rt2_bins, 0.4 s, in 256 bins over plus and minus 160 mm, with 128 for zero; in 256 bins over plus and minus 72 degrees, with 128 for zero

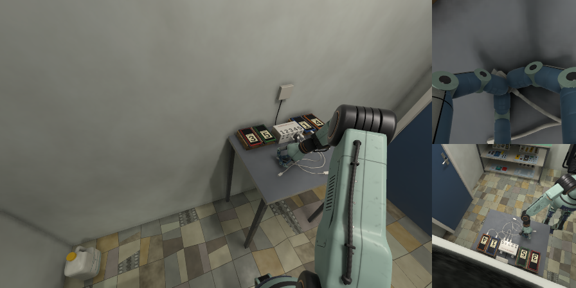R 506 -338 12, 42 30 -86, -70 -49 -51, 5, tips 0 -4 130, 13 5 132, -13 5 132. Base. Camera 50 184 713, 68 -23 -70, -32 -95 0

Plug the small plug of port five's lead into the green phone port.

0 128 128 140 128 128 128 255 128 128 128 127 129 127 129 128 128 128 128 128
